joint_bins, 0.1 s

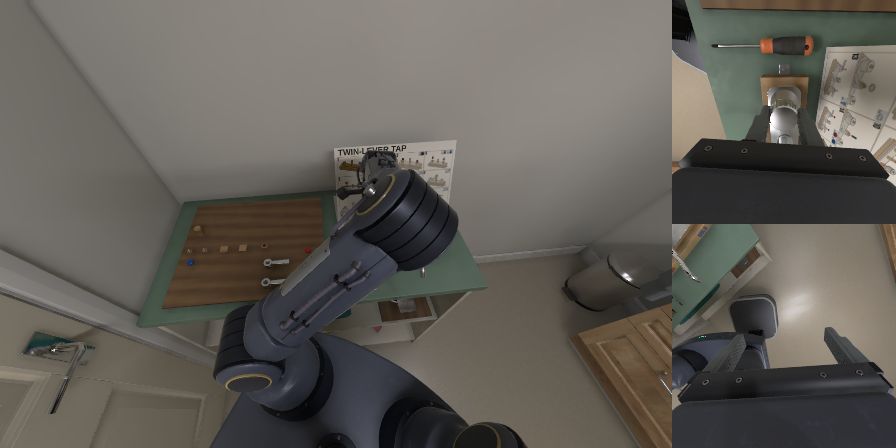R joints 28 -6 23 82 -18 101 -9, 331 -351 1286, 0 0 -100, 0 -100 0, 110. L joints -54 60 -71 93 39 64 96, 493 133 1007, 0 0 -100, 90 44 0, 37. Torso joints 577. Base. Head 25 52. Camera 41 31 1584, 56 27 -78, 43 -90 0

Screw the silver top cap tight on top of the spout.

128 128 128 128 128 128 128 255 129 135 130 112 130 137 144 0 128 128 128 128 128 128
